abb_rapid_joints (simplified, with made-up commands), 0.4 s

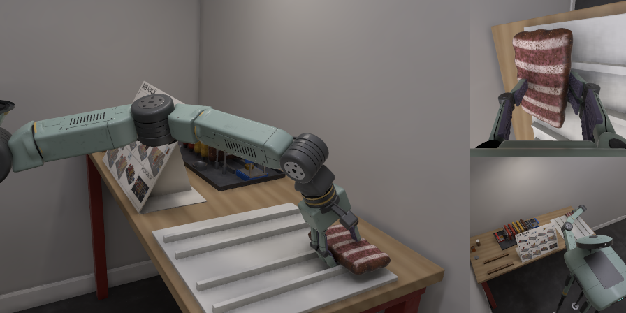R joints 8 103 101 58 101 76 20, 879 -391 38, 50 1 -87, -87 -3 -50, 68. Torso joints 613. Base. Camera 316 -984 505, 43 84 -34, 90 -44 5
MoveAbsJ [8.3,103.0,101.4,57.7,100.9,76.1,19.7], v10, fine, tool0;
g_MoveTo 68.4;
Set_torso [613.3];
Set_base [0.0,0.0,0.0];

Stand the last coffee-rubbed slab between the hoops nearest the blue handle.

MoveAbsJ [8.5,102.9,101.5,57.2,101.0,76.0,20.0], v10, fine, tool0;
g_MoveTo 21.6;
